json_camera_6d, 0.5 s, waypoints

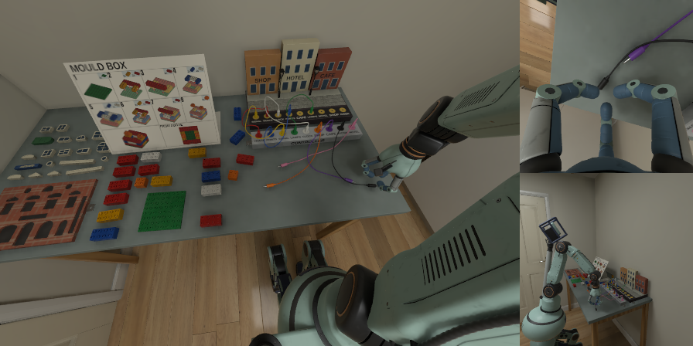R 381 19 567, 0 50 86, 1 -86 50, 23, tips 0 -20 132, 17 10 133, -17 10 132. Base. Camera 552, 0 -50 -87
{"arm": {"position": [0.381, 0.019, 0.567], "rotation": [-1.000, -0.013, 0.003, 0.012, -0.863, 0.504], "gripper": 0.023, "thumb": [0.000, -0.020, 0.132], "index": [0.017, 0.010, 0.133], "middle": [-0.017, 0.010, 0.132]}, "base": [0.000, 0.000, 0.000]}

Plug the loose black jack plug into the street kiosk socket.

{"arm": {"position": [0.383, 0.044, 0.616], "rotation": [-0.996, -0.080, 0.042, 0.090, -0.859, 0.505], "gripper": 0.024, "thumb": [0.000, -0.020, 0.132], "index": [0.017, 0.010, 0.133], "middle": [-0.017, 0.010, 0.133]}, "base": [0.000, 0.000, 0.000]}
